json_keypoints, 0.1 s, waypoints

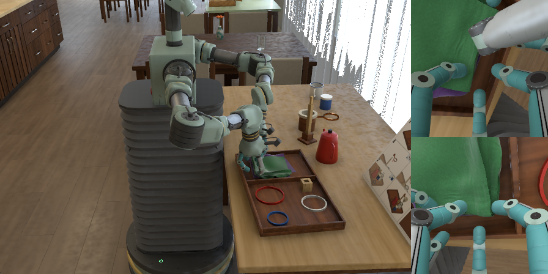R 316 -357 51, 15 17 -97, -59 -77 -23, 38, tips 0 -27 147, 23 14 147, -23 13 147. L 307 -280 54, -21 -38 -90, -49 -75 44, 38, tips 0 27 147, 23 -13 146, -23 -13 147. Base. Camera 115 -1661 883, 1 88 -47, 100 -3 -2
{"right": {"points": [297.9, -377.8, 167.8, 333.1, -334.6, 57.7, 299.0, -379.4, 44.4], "thumb": [0.0, -27.0, 146.9], "index": [23.1, 13.5, 146.6], "middle": [-23.4, 13.3, 146.6]}, "left": {"points": [332.3, -233.6, 161.5, 292.6, -301.3, 66.3, 320.9, -257.9, 41.0], "thumb": [0.0, 26.7, 146.8], "index": [23.2, -13.4, 146.5], "middle": [-23.4, -13.3, 146.7]}, "base": [0.0, 0.0, 0.000]}

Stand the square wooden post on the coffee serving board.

{"right": {"points": [290.6, -377.6, 177.3, 329.7, -334.3, 68.5, 296.1, -379.2, 54.0], "thumb": [0.0, -26.9, 147.0], "index": [23.2, 13.5, 147.1], "middle": [-23.9, 13.7, 146.8]}, "left": {"points": [322.5, -231.2, 185.5, 286.3, -298.7, 88.7, 315.7, -255.2, 64.6], "thumb": [0.0, 26.4, 146.8], "index": [23.7, -13.7, 146.2], "middle": [-24.3, -14.0, 146.4]}, "base": [0.1, -0.7, 0.000]}
